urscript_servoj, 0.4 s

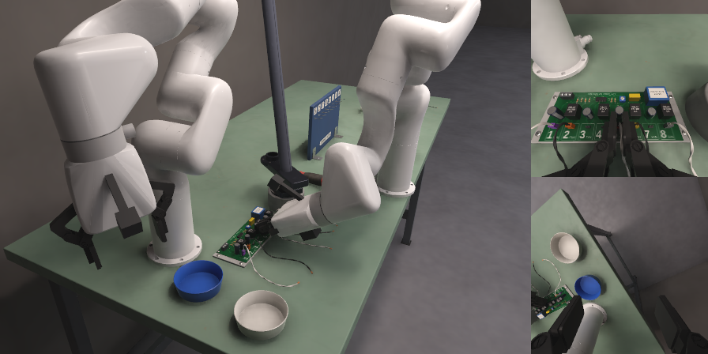R joints -52 -43 18 152 21 71 -50, 313 -445 227, 9 10 -99, 8 -99 -9, 89. L joints 39 25 23 135 76 49 -152, 118 -114 38, -69 -48 -54, -58 82 0, 7. Camera 838 -482 594, -79 40 -47, 45 89 0
servoj([-0.9068, -0.7507, 0.3179, 2.6468, 0.3663, 1.2359, -0.8756]) # right
rq_move(0) # right
servoj([0.6764, 0.4352, 0.4013, 2.3561, 1.3254, 0.8596, -2.6499]) # left
rq_move(234) # left

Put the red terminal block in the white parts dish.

servoj([0.6613, 0.3237, 0.4109, 2.3821, 1.2996, 0.9057, -2.5589]) # left
rq_move(254) # left
